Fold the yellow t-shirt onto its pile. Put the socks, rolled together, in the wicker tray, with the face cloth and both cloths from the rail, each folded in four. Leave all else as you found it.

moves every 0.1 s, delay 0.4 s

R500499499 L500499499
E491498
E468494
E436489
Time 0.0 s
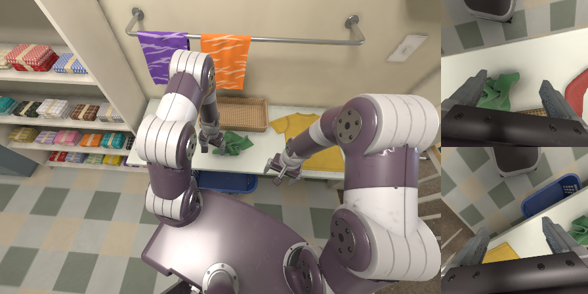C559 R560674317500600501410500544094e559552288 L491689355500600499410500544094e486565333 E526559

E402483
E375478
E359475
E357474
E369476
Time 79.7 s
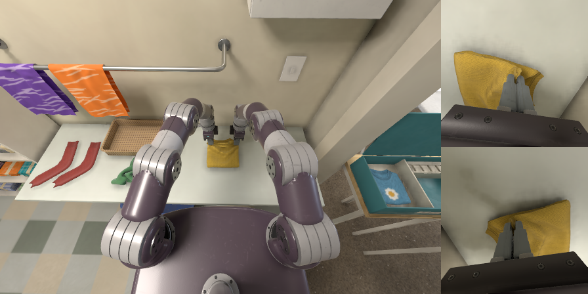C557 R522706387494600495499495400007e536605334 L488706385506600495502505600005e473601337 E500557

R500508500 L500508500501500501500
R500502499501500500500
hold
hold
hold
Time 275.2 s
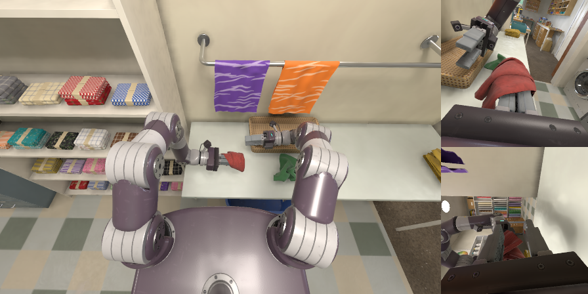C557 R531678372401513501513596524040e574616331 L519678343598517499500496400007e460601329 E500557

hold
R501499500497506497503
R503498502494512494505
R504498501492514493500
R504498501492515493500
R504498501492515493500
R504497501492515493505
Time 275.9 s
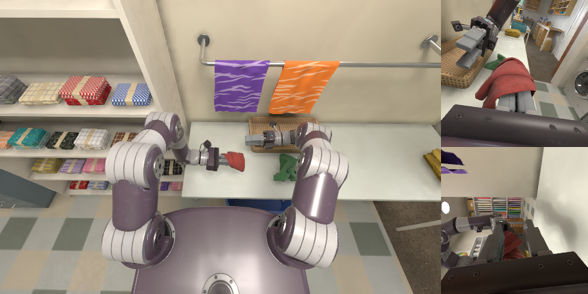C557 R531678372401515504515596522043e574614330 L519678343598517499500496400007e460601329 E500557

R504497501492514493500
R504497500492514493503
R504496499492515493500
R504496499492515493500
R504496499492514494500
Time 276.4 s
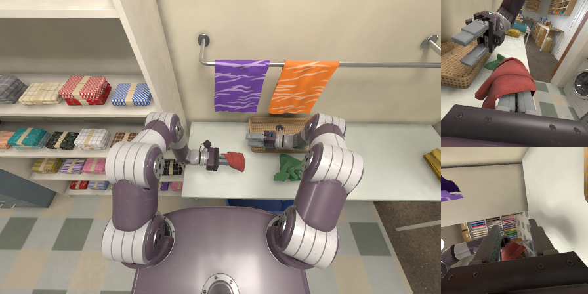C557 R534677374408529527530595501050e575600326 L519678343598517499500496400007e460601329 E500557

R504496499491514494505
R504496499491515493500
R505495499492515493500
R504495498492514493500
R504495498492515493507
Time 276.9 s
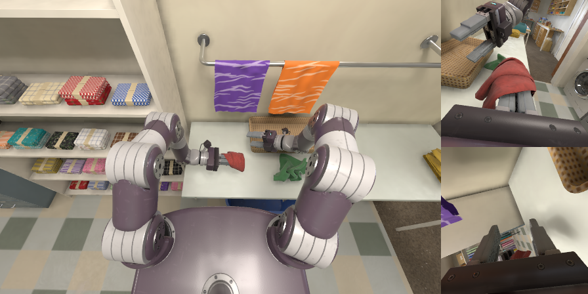C557 R537676374423545545538589477053e572587321 L519678343599517499500496400007e460601329 E500557

R504494497494516494500
R505492496496517496505
R505491495497518496500
R504490494497518496505
R504490493497518496500
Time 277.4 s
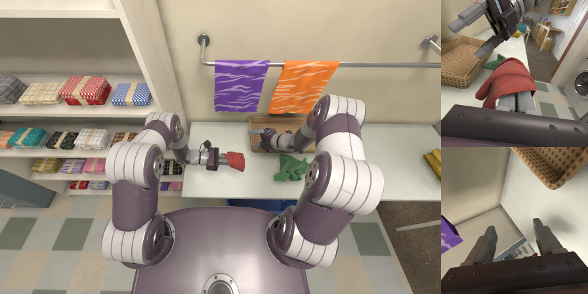C557 R539674374443561555538579453065e565575316 L519678343598517499500496400007e460601329 E500557

R505490492497518496505
R505492491497518496500
R504493490496517496500
R501495489492512497500
R499497488487507498504
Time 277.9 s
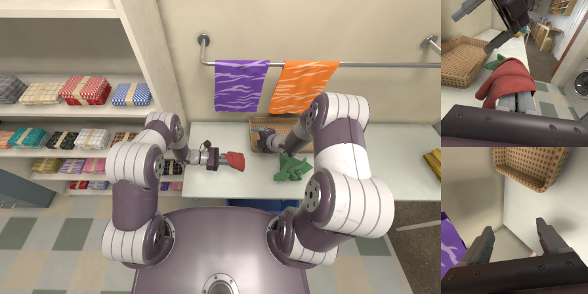C557 R542670372468568566525573437075e557566307 L519678343599517499500496400007e460601329 E500557

R497498487485504498500
R496498486485503498500
R494497486485503498500
R492497486485504498504
R491497486486503498500
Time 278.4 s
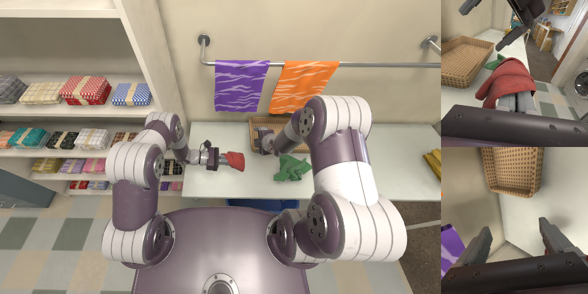C557 R544667366488578562512563423084e550560300 L519678343599517499500496400007e460601329 E500557

R490498486488503499500
R492500490491502499500
R496501495
hold
R500499498
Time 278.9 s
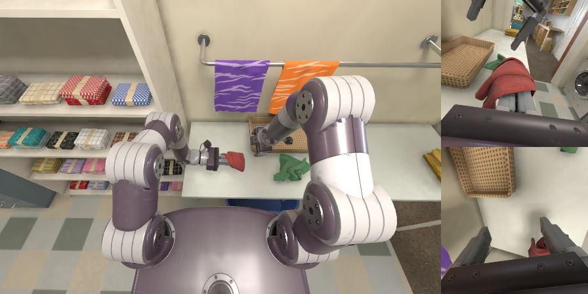C557 R540666359494592540508540409088e546551303 L519678343598517500500496400007e460601329 E500557

R499498497499500500503
R494498493494501499500
R489500488490502499504
R485500484487503500500
R483499481485503500500
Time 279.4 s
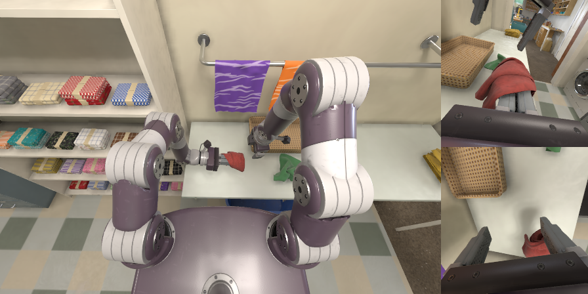C557 R538666356496595532507532406088e544548307 L519678343598517499500496400007e460601329 E500557

R482498479485503499500
R482498479485504499500
R486499486489503499500
R493500494
hold
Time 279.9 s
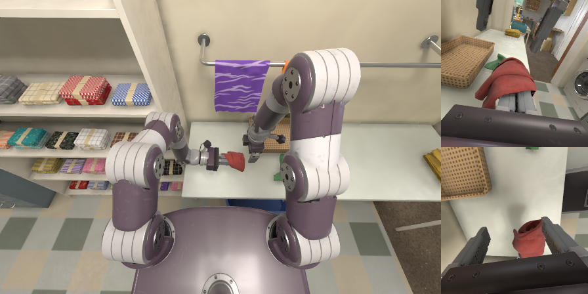C557 R533665350498599515503515401092e539546309 L519678343598517499500496400007e460601329 E500557

R501499499
hold
hold
R497506501
R493513503
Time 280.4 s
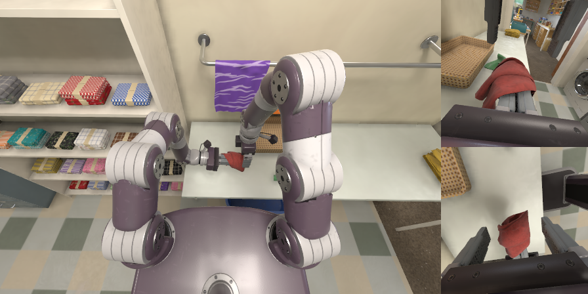C557 R527665344500600500499500400092e536548310 L519678343599517499500496400007e461601329 E500557

R493517503
R495518501
R497520499
R499522499
R500524499
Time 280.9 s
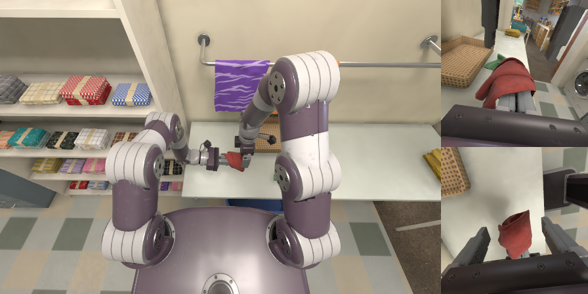C557 R526668345500600500499500400092e534550312 L519678343598517500500496400007e460601329 E500557

R500524499
R499519499
R499513499
R500506498
hold
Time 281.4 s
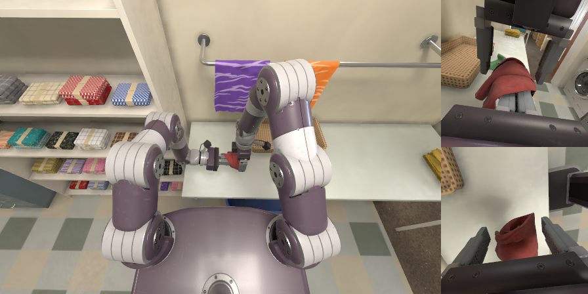C557 R524680346500600499499499400092e532558319 L519678343598517500500496400007e460601329 E500557

hold
R501500499500500500483
hold
R500499499
hold
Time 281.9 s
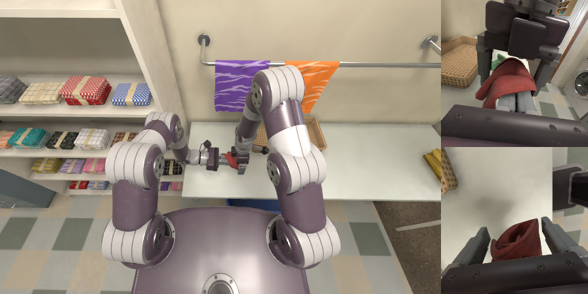C557 R524686345500600500499500400092e530563323 L519678343599517499500496400007e460601329 E500557

hold
R500499499500500500490
R500499499500500500490
R500500498500500500490
hold
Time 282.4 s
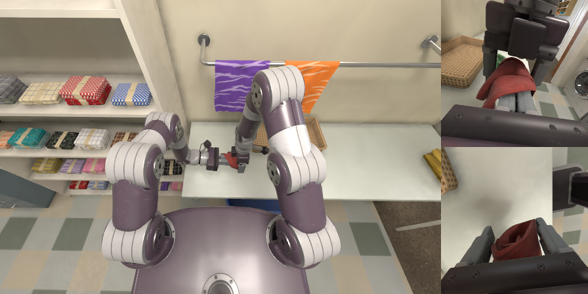C557 R524686345500600500499500400075e530563323 L519678343599517499500496400007e460601329 E500557

hold
hold
R500499499500500500490
R500499499500500500490
R500499498501500500490
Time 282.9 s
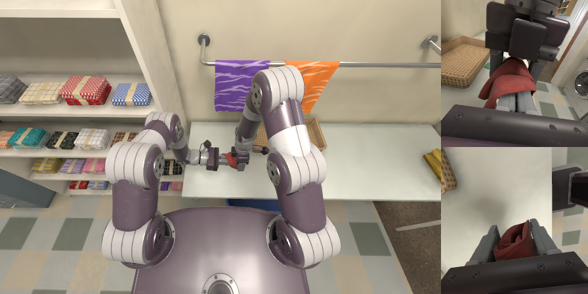C557 R524686345500600500499500400055e530563323 L519678343598517499500496400007e460601329 E500557

R500499498501500500490
R500499498500500500490
R500499499500500500490
R499499499500500500490
hold
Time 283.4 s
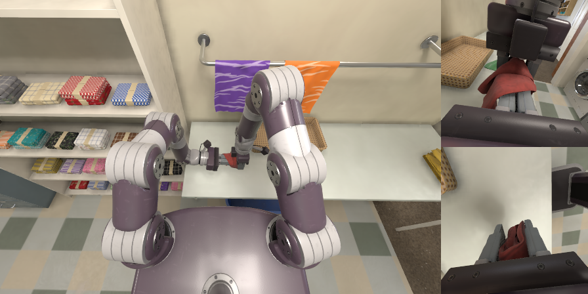C557 R524686345500600500499500400036e530563323 L519678343599517500500496400007e460601329 E500557

R499499498500500500490
R499499498500500500490
R499499498500500500492
R499499498500499500492
R499499498500499500493
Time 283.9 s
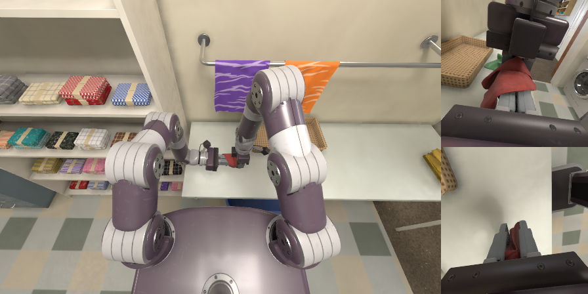C557 R524686345500600500499500400021e530563323 L519678343599517499500496400007e460601329 E500557

R499499498501500500493
R499499498501500500493
hold
hold
hold
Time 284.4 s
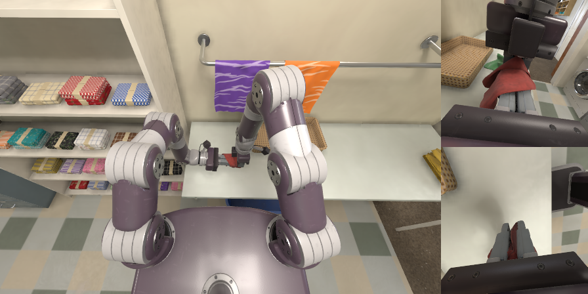C557 R524686345500600499499499400014e531563323 L519678343599517499500497400007e460601329 E500557

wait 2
L500499500
L499499500
L499499500
L498499501
hold
L500499500500499500510
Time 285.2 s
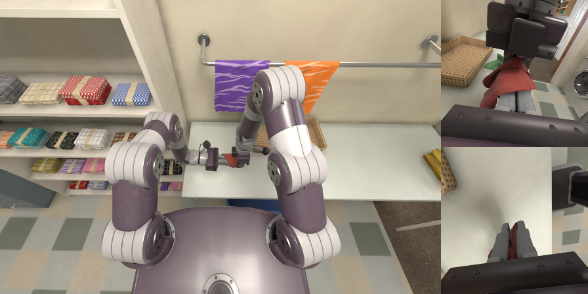C557 R524686345499600500499500400014e531563323 L518678343599517499500497400007e460601329 E500557

L500499500
hold
hold
hold
L498499500
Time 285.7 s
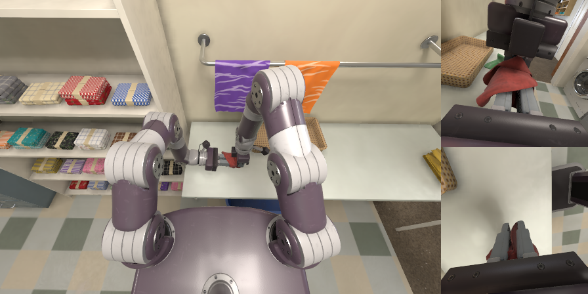C557 R524686345500600500499500400014e531563323 L518678343599517500500497400015e459601329 E500557

L496498499
L495498499
L495498499
L495499500
L496499499
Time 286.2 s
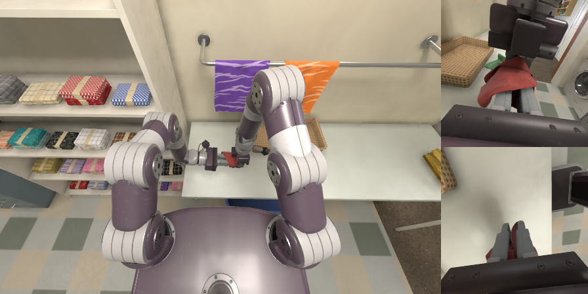C557 R524686345500600500499500400014e530562323 L517678343599517500500497400016e459601329 E500557

L496498499
L495498499
L495499499
L496499499
L497499499
